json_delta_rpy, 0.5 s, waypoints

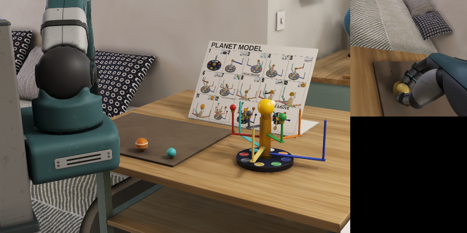R 237 534 863, 0 0 -100, 34 94 0, 22, tips 15 26 125, 24 65 126, 7 62 125. Base. Camera -169 -1032 1372, 40 87 -29, 91 -42 -3

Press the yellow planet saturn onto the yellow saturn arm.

{"arm": {"position": {"x": -0.1, "y": 0.2, "z": 5.9}, "rotation": {"roll": -0.2, "pitch": 0.1, "yaw": 0.0}, "grip": 0.07, "thumb": {"thumb_x": 1.1, "thumb_y": 10.5, "thumb_z": -2.2}, "index": {"index_x": -1.1, "index_y": -5.5, "index_z": -1.4}, "middle": {"middle_x": -0.1, "middle_y": -2.6, "middle_z": -0.8}}}
